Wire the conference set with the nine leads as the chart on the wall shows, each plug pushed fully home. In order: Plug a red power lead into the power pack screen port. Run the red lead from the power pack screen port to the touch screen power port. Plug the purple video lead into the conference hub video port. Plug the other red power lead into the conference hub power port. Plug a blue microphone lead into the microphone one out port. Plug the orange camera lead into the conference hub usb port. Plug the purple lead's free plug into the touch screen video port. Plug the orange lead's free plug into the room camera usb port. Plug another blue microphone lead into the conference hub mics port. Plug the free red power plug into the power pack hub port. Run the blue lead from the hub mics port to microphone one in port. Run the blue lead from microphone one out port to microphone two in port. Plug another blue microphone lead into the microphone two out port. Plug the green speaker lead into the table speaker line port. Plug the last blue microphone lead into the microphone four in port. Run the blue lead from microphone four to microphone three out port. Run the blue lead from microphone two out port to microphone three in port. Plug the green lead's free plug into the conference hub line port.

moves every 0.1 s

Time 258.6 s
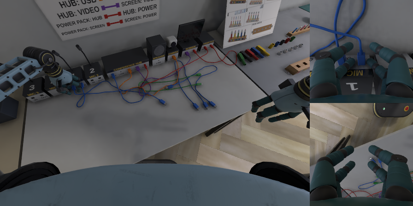C560 R592595292500600501400500500026t518479631i519521631m481521631r481479631e626546223 L391633348496600508406499465029t519523631i519477631m481479631r481520631e381565269 E500560

L506489502r500505501
L511488505t500499500
L517488506499500499500
L521486506496500498500r500499500
L523482502493500496500m500498501r500497499
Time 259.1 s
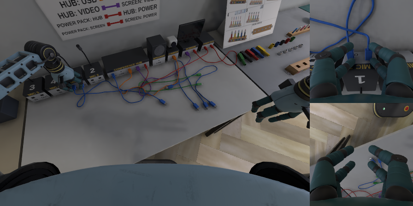C560 R592595292500600501400500500026t518479631i519521631m481521631r481479631e626546224 L396628350497600506406500465028t518521631i519478631m481479631r481526632e383564272 E500560

L525474491493500497500r500496499
L529468480496503498500
L541468475498516499500
L554474477499530499500
L566483484499543500500r500499500
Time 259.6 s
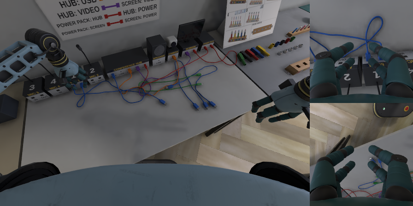C560 R592595292500600501400500500026t518479631i519521631m481521631r481479631e626546223 L411616343500600501402500480027t518521631i519478631m481478631r481523631e382562272 E500560

L571490491499551500500e515502522
L574494495499554500500
L574495496499555499500
L574495496500555499500
L574495496500555499500
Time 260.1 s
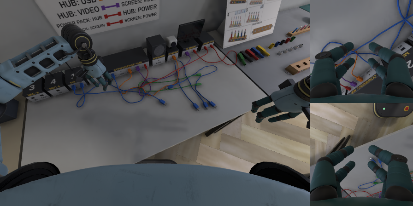C560 R592595292500600501400500500026t518479631i519521631m481521631r481479631e626546223 L442613341500600500416500555027t518521631i519478631m481478631r481522631e392564283 E500560

L574496496500555499500
L574496497500555499500
L573498497500555499500
L572501497501555499500
L570510496501554499500
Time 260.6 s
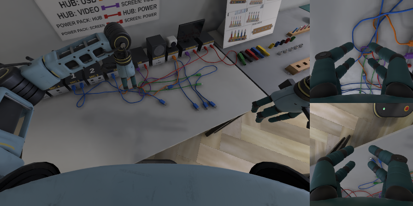C560 R592595292500600501400500500026t518479631i519521631m481521631r481479631e625546223 L474612339500600499484501599027t518521631i519478631m481478631r481522631e411565297 E500560

L567518496501553499500
L559527495500549499500
L548532495501542499500
L534530496501528499500
L522525497501514499500
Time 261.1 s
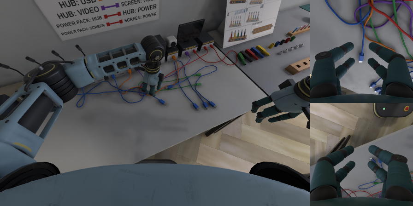C560 R592595292500600501400500500026t518479631i519521631m481521631r481479631e625546223 L497622338499600499547501588027t518521631i519478631m481478631r481522631e430568303 E500560

L511515498501505499500
hold
L500502499
hold
hold
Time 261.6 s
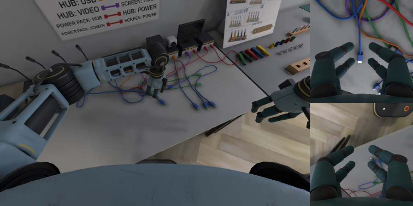C560 R592595292500600501400500500026t518479631i519521631m481521631r481479631e625546223 L502627338500600500554500584027t518521631i519478631m481478631r481522631e433569303 E500560

L503503496
L506508493
L508516490
L508522490
L506525492
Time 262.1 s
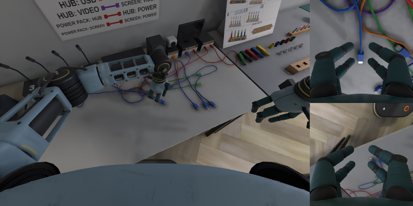C560 R592595292500600501400500500026t518479631i519521631m481521631r481479631e625546223 L504633335500600499554501584027t518521631i519478631m481478631r481522631e435571302 E500560

L503524495
L501517497
L500511498t500495500i500505500m500506500r500495500
hold
Lt500494500i500505500m500506500r500495500
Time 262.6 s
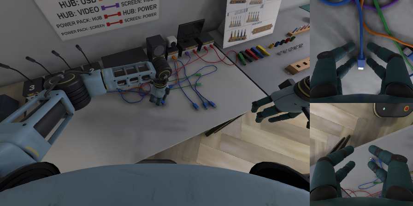C560 R592595292500600501400500500026t518479631i519521631m481521631r481479631e625546223 L505639334500600500554500584019t518517631i519482631m481483631r481518631e437574301 E500560

Lt500495500i500505500m500506500r500495500
Lt500495500i500505500m500506500r500495500
Lt500494500i500505500m500506500r500495500
Lt500494500i500505500m500500499r500500499
L499501500t500494500i500505500m500500499r500500499
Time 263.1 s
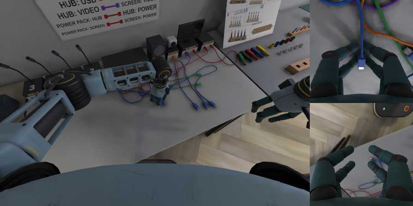C560 R592595292500600501400500500026t518479631i519521631m481521631r481479631e625546223 L505639334500600500554500584004t518509631i519489631m481486632r481516631e437574301 E500560

Lt500494500i500505500
Lt500495500i500505500
Lt500494500i500505500
Li500506500
L498501499500500500500i500507499
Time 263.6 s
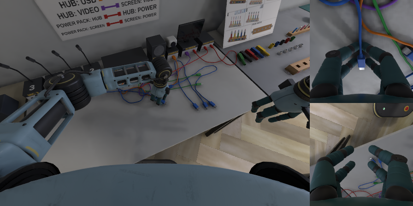C560 R592595292500600501400500500026t518479631i519521631m481521631r481479631e625546223 L505639334500600500554500584000t518505633i519491633m481485631r481516631e437574301 E500560

Li500508499
Lt500489495i500514493m500511496r500489496
Lt500476486i500532479m500530484r500471485
Lt500466475i500544460m500542468r500458469
Lt500466472i500547455m500544463r500456464
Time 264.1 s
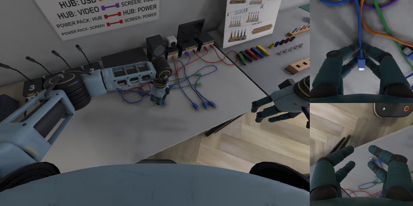C560 R592595292500600501400500500026t518479631i519521631m481521631r481479631e625546223 L505639334500600500554500584000t518503632i519493632m481488630r481513630e437574301 E500560

Li500546456r500457465
L499499499t500467473
L499497499
L499492500
L499485499t501467474
L499479499
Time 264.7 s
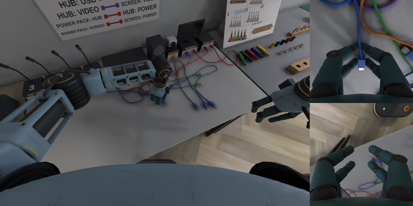C560 R592595292500600501400500500026t518479631i519521631m481521631r481479631e625546223 L505637334500600500554500584000t518502631i519493632m481488630r481513630e436573301 E500560

L499477499
L499479499
L499483499
L499490499
hold
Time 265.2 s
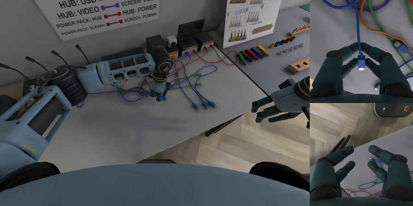C560 R592595292500600501400500500026t518479631i519521631m481521631r481479631e625546223 L505629334500600500554500584000t518502631i519493632m481488630r481513630e435570302 E500560

hold
hold
L499499499
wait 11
L498490499500493500500
L494481500500485500500
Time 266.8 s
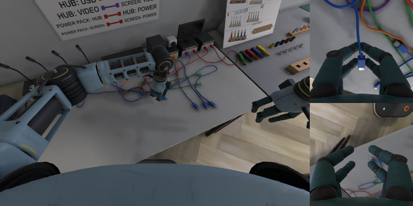C560 R592595292500600501400500500026t518479631i519521631m481521631r481479631e625546223 L505628334500600500552500585000t519502631i519493632m481488630r481513630e435570302 E500560

L482473502500474500500
L469472505500466500500
L453478507500458500500
L441485509500453500500
L434492509500449500500
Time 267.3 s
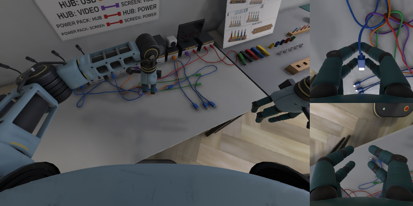C560 R592595292500600501400500500026t518479631i519521631m481521631r481479631e625546223 L491618337500600501504499600000t519502631i519493632m481488630r481513630e423567301 E500560

L432496509500448500500
L431499508499448501500
L431499508499448501500
L431500507499449501500
L431499507500449500500
